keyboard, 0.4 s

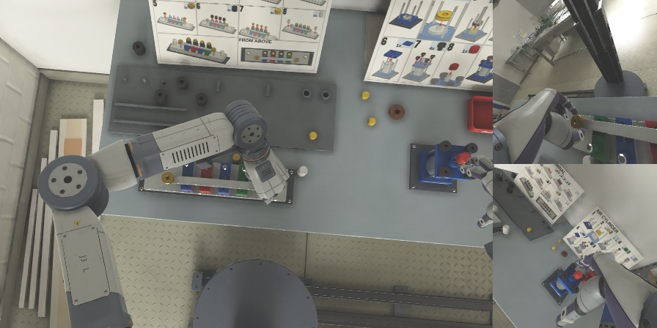R 467 845 72, 0 100 0, -22 0 98, 96, tips 15 -12 123, 21 106 124, 4 106 125, -13 107 122, -28 104 102. L 46 979 102, -1 100 0, -51 0 86, 17, tips 15 -24 124, 15 -70 125, 6 -43 73, -10 -41 65, -21 -39 60. Camera 1078, 1 99 16, 100 -1 0

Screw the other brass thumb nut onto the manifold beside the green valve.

L> x7 thumb 0 -4 1 index 0 7 0
